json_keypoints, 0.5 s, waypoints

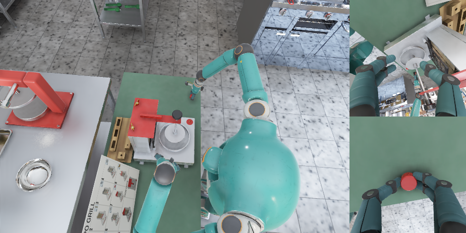R 365 -527 19, 12 2 -99, 10 -100 -1, 22, tips 0 -20 144, 12 18 146, -12 20 146. L 342 54 284, 10 -42 -90, 94 -25 22, 50, tips 0 34 146, 12 -33 147, -12 -33 147. Base. Camera 273 290 1174, 12 -47 -88, -94 -34 5
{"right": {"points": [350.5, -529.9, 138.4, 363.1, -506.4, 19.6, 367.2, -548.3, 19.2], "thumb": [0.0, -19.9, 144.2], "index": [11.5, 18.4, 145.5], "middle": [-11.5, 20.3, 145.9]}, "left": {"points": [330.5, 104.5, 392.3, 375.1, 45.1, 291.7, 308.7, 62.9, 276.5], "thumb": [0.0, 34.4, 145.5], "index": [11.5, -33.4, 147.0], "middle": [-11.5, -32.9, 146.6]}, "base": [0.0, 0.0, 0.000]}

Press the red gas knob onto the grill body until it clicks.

{"right": {"points": [352.9, -522.2, 147.4, 366.3, -506.5, 28.4, 368.9, -532.9, 28.2], "thumb": [0.0, 19.3, 119.1], "index": [11.5, -13.8, 130.0], "middle": [-11.5, -13.6, 128.9]}, "left": {"points": [330.5, 104.5, 392.4, 375.0, 45.2, 291.7, 308.8, 62.9, 276.5], "thumb": [0.0, 34.2, 145.5], "index": [11.5, -34.0, 147.0], "middle": [-11.5, -32.6, 146.6]}, "base": [0.2, 0.1, 0.000]}
